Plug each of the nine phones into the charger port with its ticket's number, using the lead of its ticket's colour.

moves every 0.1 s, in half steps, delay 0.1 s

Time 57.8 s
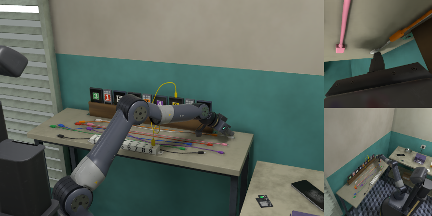C522 R576690636569564534456500590000e470629567

R495504484
R494504483
R491504482
R492504484
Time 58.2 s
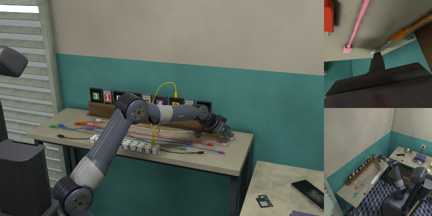C522 R574690632569563534456500590000e469627565

R495500484
R495490489
R497478495498502501540
R491470496498512504540
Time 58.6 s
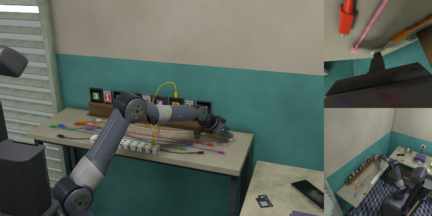C522 R574690630569564534456500590000e468626564

R482472494499524505540
R480474494499532505534
R478478495497534507500
R479480492497534507500
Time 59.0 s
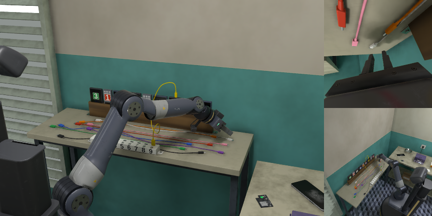C522 R570683629571567519474500597035e464625567

R481482493499530505500
R485486495500522504500
R491492496499514503500
hold
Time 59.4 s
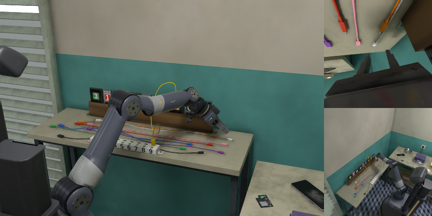C522 R567680628571570505494500600046e463626570

hold
hold
R503506498500504500481
R512518497500510500500
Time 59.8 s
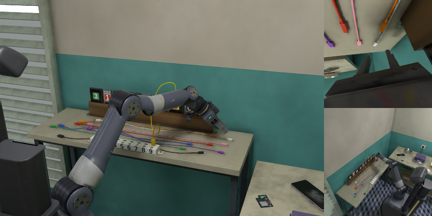C522 R567681628571570503496500600041e463626570

R521530496500516500500
R527538495500520500500
R521536496500516500500
R512528497500508500500
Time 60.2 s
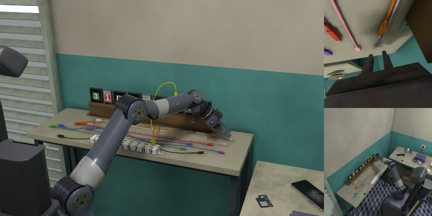C522 R571688628570571494508500600027e468632574

R503520498500504500500
R499516498
hold
R499500498
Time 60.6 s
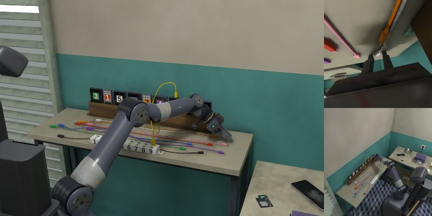C522 R572692628570571492511500599027e470635576

hold
R499500498500500500473
hold
hold
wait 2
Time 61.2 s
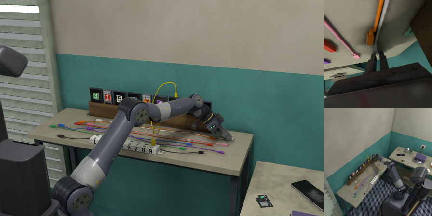C522 R572692628571571493510500599011e470635576

hold
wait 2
R500488496
R496472493501502502500
R482446490506506506500
